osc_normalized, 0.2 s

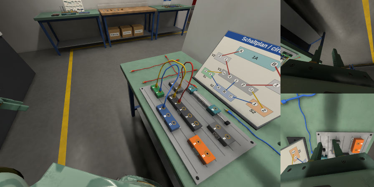R 341 -414 168, 2 0 -100, -75 66 -2, 34. L 268 521 179, 42 -12 -90, 26 97 -1, 34. Base. Head 12 47. Camera 141 17 501, 66 14 -74, 21 -98 0

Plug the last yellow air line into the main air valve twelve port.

[0.068, -0.183, -0.112, -0.030, -0.103, -0.459, 0.39, 0.000, 0.000, 0.000, 0.000, 0.000, 0.000, 0.39, 0.000, 0.000, 0.000, 0.000, 0.000]
